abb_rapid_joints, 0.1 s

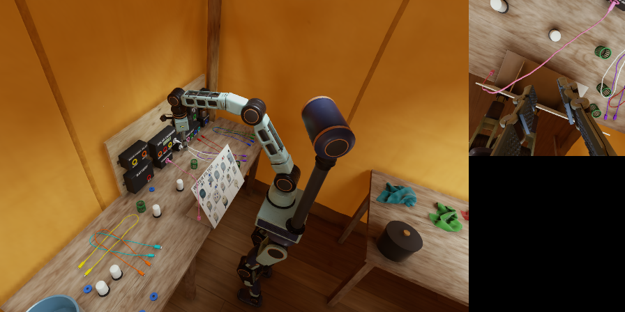R joints 1 31 8 69 -8 84 -33, 578 25 412, -5 -7 -100, 65 -76 1, 35. Torso joints 428. Base. Camera -7 881 1271, 25 -70 -67, -91 -41 9
MoveAbsJ [0.5,31.0,8.1,68.5,-7.6,84.4,-32.9], vmax, fine, tool0;
g_MoveTo 34.9;
Set_torso [427.6];
Set_base [0.0,0.0,0.0];

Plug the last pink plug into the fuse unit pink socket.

MoveAbsJ [-5.9,29.9,9.5,71.3,-11.3,89.1,-31.8], vmax, fine, tool0;
